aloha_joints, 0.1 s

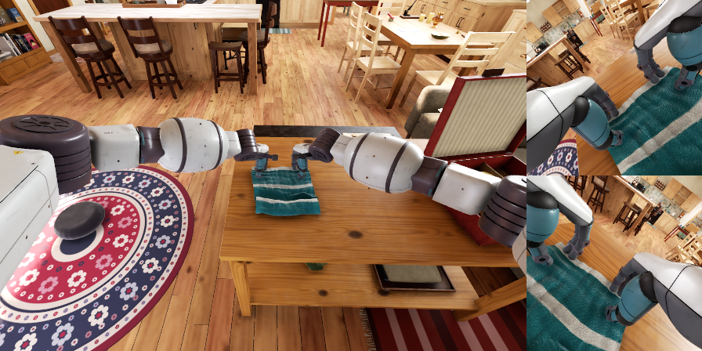R joints 88 37 -84 81 46 -47 47, 869 -148 803, 2 4 -100, 98 18 2, 33, tips 21 31 153, 30 84 154, 6 84 155. L joints 102 24 -108 77 47 -43 68, 869 7 803, 2 -4 -100, -98 20 -3, 32, tips 21 -31 153, 29 -84 155, 6 -84 154. Torso joints 483. Base. Head 0 45. Camera 194 0 1449, 71 0 -71, 0 -100 0
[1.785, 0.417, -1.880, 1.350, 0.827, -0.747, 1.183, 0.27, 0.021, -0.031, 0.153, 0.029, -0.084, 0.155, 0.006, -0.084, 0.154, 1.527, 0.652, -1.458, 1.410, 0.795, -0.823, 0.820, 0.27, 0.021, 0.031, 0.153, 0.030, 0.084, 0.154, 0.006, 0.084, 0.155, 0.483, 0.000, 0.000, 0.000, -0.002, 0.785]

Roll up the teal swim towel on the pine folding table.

[1.784, 0.415, -1.880, 1.346, 0.827, -0.745, 1.182, 0.21, 0.021, -0.035, 0.153, 0.029, -0.079, 0.155, 0.006, -0.079, 0.154, 1.525, 0.651, -1.458, 1.406, 0.792, -0.818, 0.820, 0.21, 0.021, 0.035, 0.153, 0.030, 0.080, 0.154, 0.006, 0.078, 0.155, 0.483, 0.000, 0.000, 0.000, -0.002, 0.785]
